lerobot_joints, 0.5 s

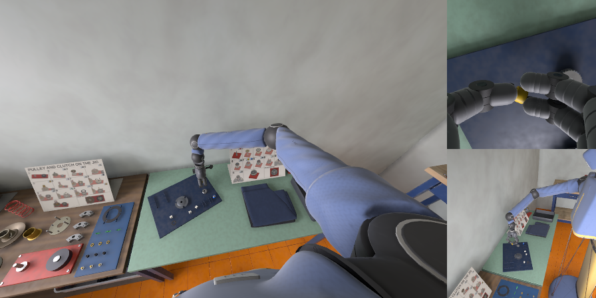R joints 68 22 -95 80 -73 -18 -31, 764 -60 824, -1 -1 -100, -100 4 0, 4, tips 0 -16 159, 15 8 158, -15 13 161. Torso joints 914. Base. Camera 138 -28 1734, 69 -21 -69, -29 -96 0
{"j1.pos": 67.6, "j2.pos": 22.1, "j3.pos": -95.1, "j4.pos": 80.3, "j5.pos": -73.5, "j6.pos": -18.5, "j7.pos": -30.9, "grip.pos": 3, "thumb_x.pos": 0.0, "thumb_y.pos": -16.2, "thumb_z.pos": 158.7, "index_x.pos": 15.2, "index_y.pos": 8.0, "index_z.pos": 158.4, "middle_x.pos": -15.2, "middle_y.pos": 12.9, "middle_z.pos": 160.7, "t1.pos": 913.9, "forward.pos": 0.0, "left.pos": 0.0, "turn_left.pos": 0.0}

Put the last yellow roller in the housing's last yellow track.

{"j1.pos": 75.1, "j2.pos": 30.7, "j3.pos": -103.5, "j4.pos": 94.4, "j5.pos": -71.5, "j6.pos": -15.7, "j7.pos": -30.1, "grip.pos": 0, "thumb_x.pos": 0.0, "thumb_y.pos": -12.5, "thumb_z.pos": 156.7, "index_x.pos": 15.2, "index_y.pos": 7.7, "index_z.pos": 158.2, "middle_x.pos": -15.2, "middle_y.pos": 7.8, "middle_z.pos": 158.5, "t1.pos": 914.7, "forward.pos": 0.1, "left.pos": 0.1, "turn_left.pos": 0.0}
